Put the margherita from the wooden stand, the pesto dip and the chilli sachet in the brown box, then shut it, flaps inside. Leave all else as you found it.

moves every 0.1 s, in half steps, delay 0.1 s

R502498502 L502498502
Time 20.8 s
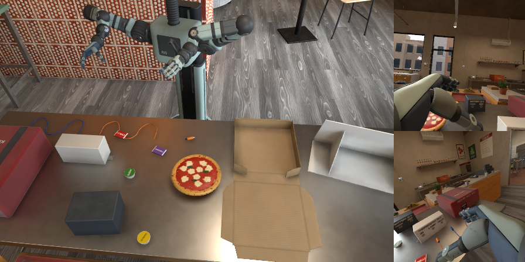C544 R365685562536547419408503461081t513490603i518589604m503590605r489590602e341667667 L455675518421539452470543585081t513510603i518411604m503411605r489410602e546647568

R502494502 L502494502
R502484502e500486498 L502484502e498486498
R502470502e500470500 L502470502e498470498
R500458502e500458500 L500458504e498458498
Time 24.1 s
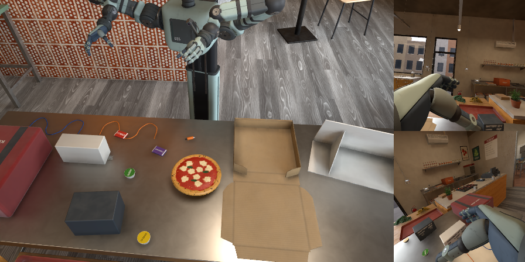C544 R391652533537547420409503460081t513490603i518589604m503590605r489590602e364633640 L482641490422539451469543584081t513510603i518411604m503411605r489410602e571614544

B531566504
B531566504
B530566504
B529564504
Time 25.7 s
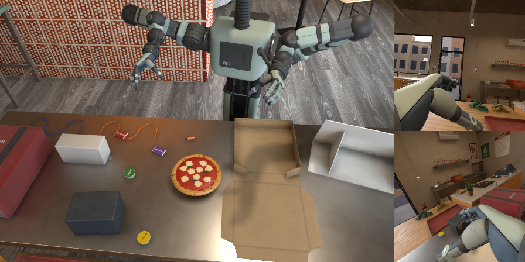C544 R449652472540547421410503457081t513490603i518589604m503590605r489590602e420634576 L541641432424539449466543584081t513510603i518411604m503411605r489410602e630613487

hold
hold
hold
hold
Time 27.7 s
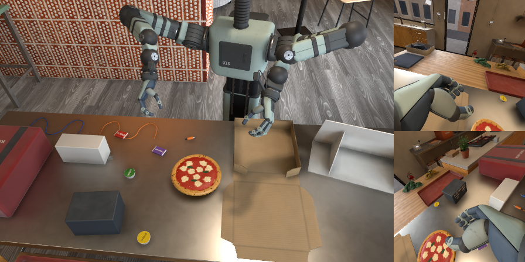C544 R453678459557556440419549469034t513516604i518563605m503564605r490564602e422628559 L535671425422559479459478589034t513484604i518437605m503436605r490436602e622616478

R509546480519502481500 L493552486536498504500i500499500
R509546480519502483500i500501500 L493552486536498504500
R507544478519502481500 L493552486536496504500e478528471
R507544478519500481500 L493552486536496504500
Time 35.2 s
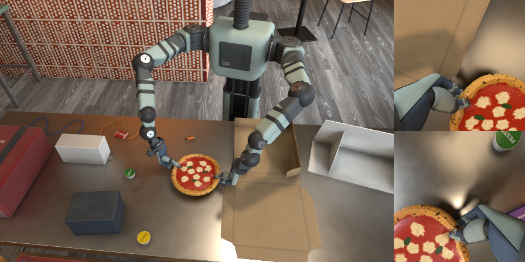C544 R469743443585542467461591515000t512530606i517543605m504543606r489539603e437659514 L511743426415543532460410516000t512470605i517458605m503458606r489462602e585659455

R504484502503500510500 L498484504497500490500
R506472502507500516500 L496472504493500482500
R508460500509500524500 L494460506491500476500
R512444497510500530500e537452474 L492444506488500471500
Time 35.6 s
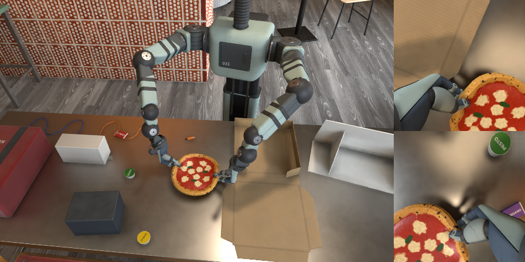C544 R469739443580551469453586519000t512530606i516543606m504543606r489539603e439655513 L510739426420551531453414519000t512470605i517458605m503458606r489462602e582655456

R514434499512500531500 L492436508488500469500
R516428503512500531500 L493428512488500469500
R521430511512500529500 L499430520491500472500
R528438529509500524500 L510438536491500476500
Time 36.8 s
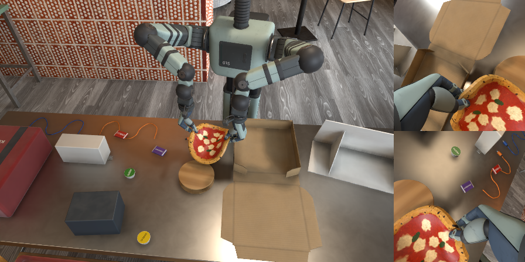C544 R489716472558578477427562528000t512530606i516543606m504543606r489539603e444628517 L525715458442579521427438528000t512470605i517458605m503458606r489461602e587627462

R518496531 L516498533
R509498514502498500500 L507500514
hold
L502498502
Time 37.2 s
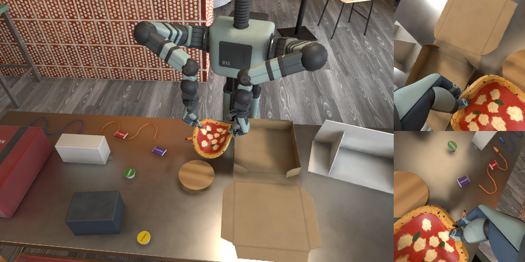C544 R491716476558579478426562528000t512530606i516543606m504543606r489539603e444627517 L527715462442579521426439528000t512470605i517458605m503458606r489461602e588626462

hold
R500498504
hold
L500498502
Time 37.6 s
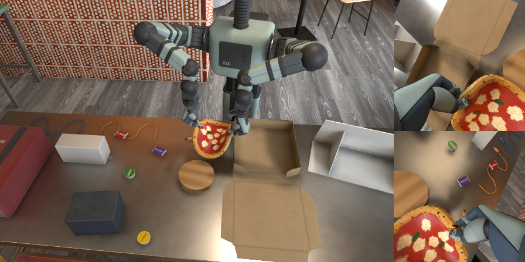C544 R491716476558579479426562528000t512530606i516543606m504543606r489539603e444627517 L527715462442579521426439528000t512470605i517458605m503458606r489461602e589626463

B499505506
B496518520
B492533537
B489545551
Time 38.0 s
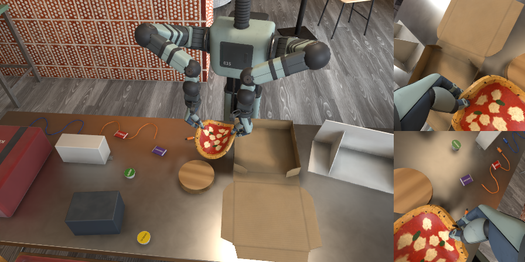C544 R496716474559578480426562525000t512530606i516543606m504543606r489539603e448627514 L532715462443580519425439526000t512470605i517458605m503458606r489461602e593626463

B487551559
B487551558
B489545551
B492532537
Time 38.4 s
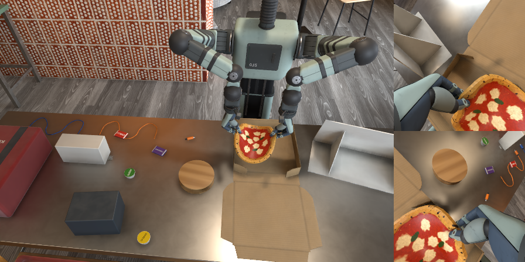C544 R537716465560579491422561513000t512530606i516543606m504543606r489539603e478627498 L575715459439578510423438513000t512470605i517458605m503458606r489461602e630626470

B496516520
hold
hold
hold
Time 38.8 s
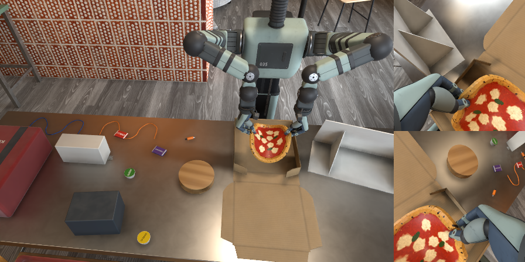C544 R547716465561579493422562509000t512530606i516543606m504543606r489539603e490627493 L584715460439579507422438509000t512470605i517458605m503458606r489461602e644626475

hold
hold
hold
hold
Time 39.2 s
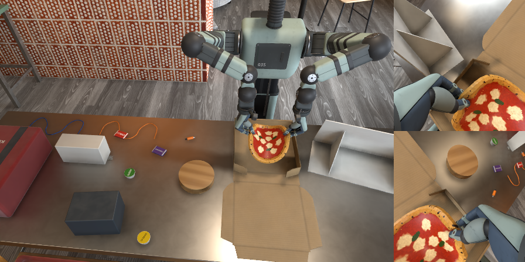C544 R547716464561579494422562509000t512530606i516543606m504543606r489539603e491627492 L585715460439579507422438509000t512470605i517458605m503458606r489461602e644626475

hold
hold
hold
hold
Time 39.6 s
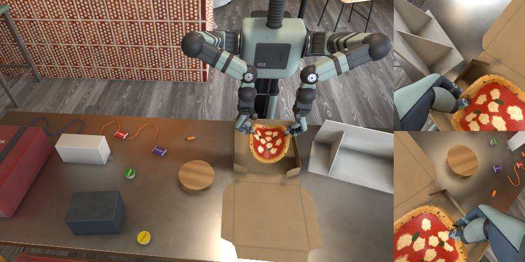C544 R546716464561579494422562509000t512530606i516543606m504543606r489539603e491627492 L584715460439579507422439509000t512470605i517458605m503458606r489461602e644626475

hold
hold
R501510514500500502500 L499510514500500498500
R501524526500500504500 L497524526500500496500
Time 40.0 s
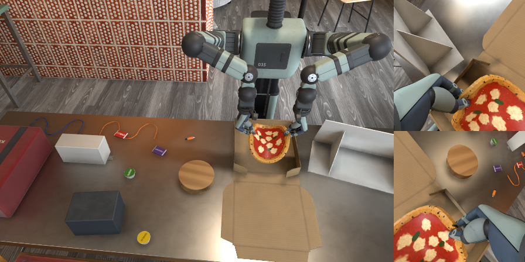C544 R547716465561579494421561509000t512530606i516543606m504543606r489539603e491627492 L584716461439579507421439509000t512470605i517458605m503458606r489461602e644626475

R502544544500500506500 L496544546500500494500
R503558558500500508500 L497558560500500492500
R503566562501500510500 L497564562499498490500
R503564552501500510500 L497564554499498490500
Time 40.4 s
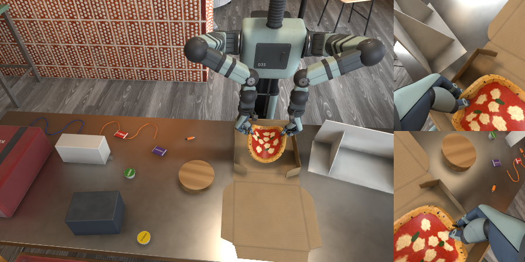C544 R547726474557582494419558509000t512530606i516543606m504543606r489539603e493631489 L584725470443582507419443509000t512470605i517458605m503458606r489461602e639629473

R502556534501500510500 L498556536499500490500
R501548518500500508500 L499548520500500492500
R500538506500500506500 L500540506498500494500
R500534504500500504500 L502536504498500496500
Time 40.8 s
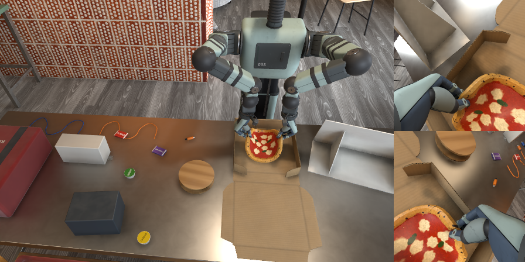C544 R547738480552585494415552509000t512530606i516543606m504543606r489539603e500638484 L583737476448585506415448509000t512470605i517458605m503458606r489461602e630636469

R500526504500500504500 L502524502500500496500
R500518504e506520494 L502516502
R500508502e502514498 L500508502
Re500506500
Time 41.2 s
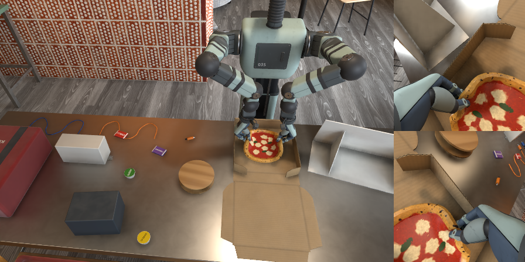C544 R547743480550586495414550509000t512530606i516543606m504543606r489539603e502642482 L584742476450587506414450509000t512470605i517458605m503458606r489462602e627640468

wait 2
Rm500494497
Rt502511496i501496499m499500499r500506501 Lt501489496i500504498m500498499r500494501
Rt501497499i502512501m499512500r498516501 Lt500503499i501490501m500487500r498482502
Rt501486499i501518500m500514499r499521501 Lt500513499i500481501m500483500r500480500
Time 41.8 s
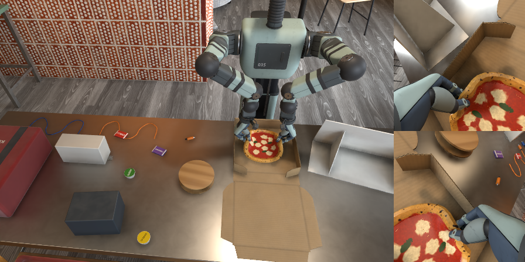C544 R547743480550586495414550509001t512531605i517544606m503544606r489541603e502643482 L584742476450587506414450509000t512469605i518457606m503456605r489459603e626641468

Rt500483499i501519499m500518499r500518499 Lt500517500i500480500m500485500r500480500
Rt500486500 Lt500514500i500486499m500489500r502490498
Rt500494500i500505499r501506499 Lt500506500i500494499r501494499
Rm500504500 Li500499500
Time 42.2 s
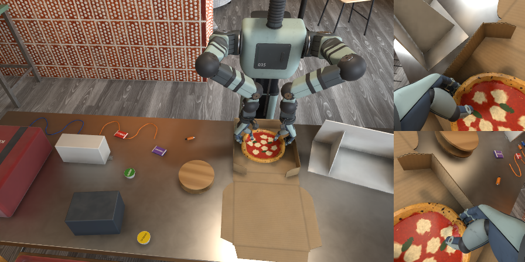C544 R547743480550586495414550509034t513516604i518563605m503562605r489561602e502643482 L584742476450587506414450509033t512484605i518437606m503439605r489438602e626641468

hold
Li500501500
hold
Rm501500501
R500498502 L502498502
R498492502500500502500 L502494502
R498486502m500499500 L502488502498500498500
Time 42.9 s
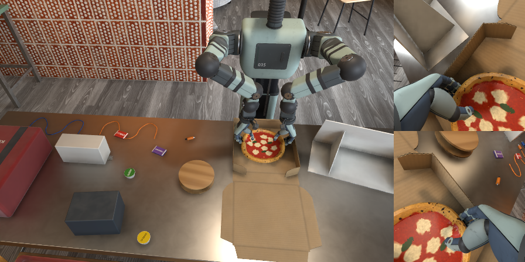C544 R547743480550586495414550510036t513515605i517563605m504565606r489564602e502643482 L584742476450587506414450509035t512485605i518437606m503437606r489436602e626641468

R498478502 L504478502498500496500
R494470502500500504500 L506470502500500496500e506482504
R488462505 L510460501e518476507
R484456503 L516454499e527468511
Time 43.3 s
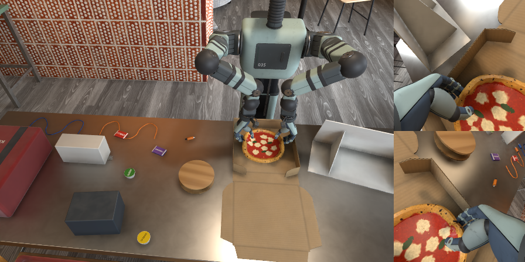C544 R546739480549587495413549510036t513515605i517563605m504564606r489564602e502639483 L585738476452588505413452509035t512485605i518437606m503437605r489436602e627638469

R482454491498500496500 L519454489498500500500e533468512
R479454473496500494500 L515456473496500502500
R483464445492500496500 L505464448492500500500
R490472420490500499500 L496472428490500499500
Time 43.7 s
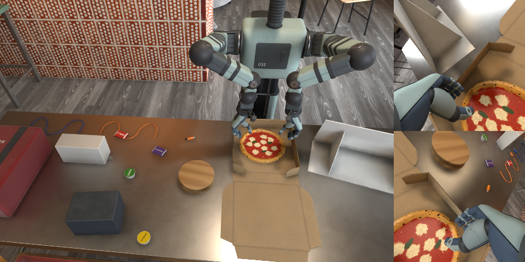C544 R542728476550586493414551508036t513515605i517563605m504564606r489564602e495631488 L588728471451587503413451510035t512485605i518437606m503437605r489436602e634630472

R493480406488500499500e500498500 L490480414488500497500
R495480400486500499500e506504496 L485482409488500497500
R497482400486500499500 L483482409488500497500
R497484400486500499500 L483484409486500497500
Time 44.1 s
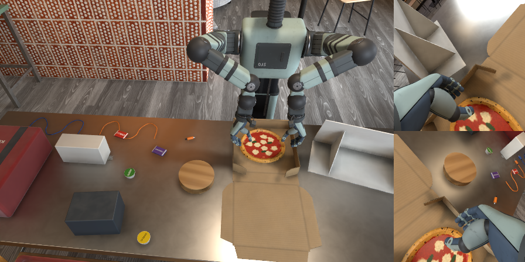C544 R540724456551585486415552504036t513515605i517563605m504564606r489564602e496631488 L586724453453588497412454514035t512485605i518437606m503437605r489436602e630628472

R501492402484498497500 L483490411482498497500
R507504404482498497500 L486500415480498497500
R511516407480500497500 L486510417476498497500
R516524417480500495500 L486520425476500497500
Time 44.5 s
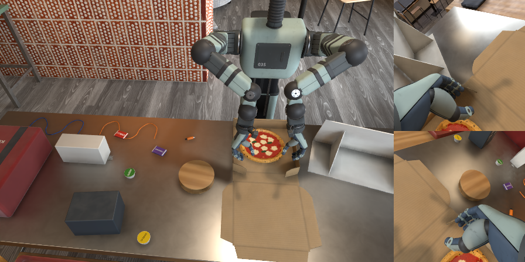C544 R540723437552582478415553498036t513515605i517563605m504564606r489564602e500632486 L582723436455588487411457518035t512485605i518437606m503437605r489436602e624629472

R513522439484498497500 L489520444480500499500
R510516461488498497500 L494512464484500499500
R505506484 L499504484
L500500498
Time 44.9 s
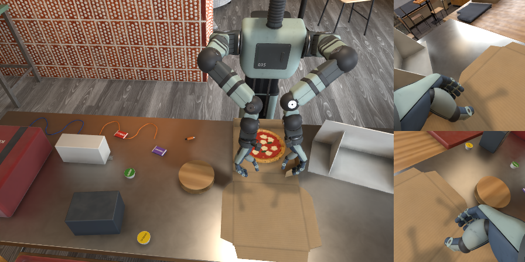C544 R543728423555578470417555491036t513515605i517563605m504564606r489564602e505638483 L580727423456586475411462523035t512485605i518437606m503437605r489436602e618634471

hold
hold
hold
hold
hold
